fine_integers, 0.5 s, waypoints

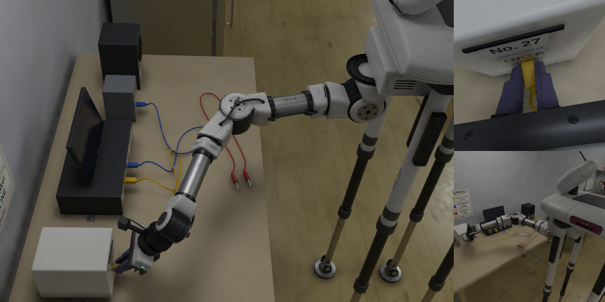R 890 381 54, 63 0 -78, -1 -100 -1, 15. Base. Camera 689 1177 1304, -5 -70 -72, -100 2 4
89038,38079,5419,-29597,237,-10503,1475,0,0,0

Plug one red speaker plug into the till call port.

88613,38108,5980,-29578,179,-10507,2575,0,0,0
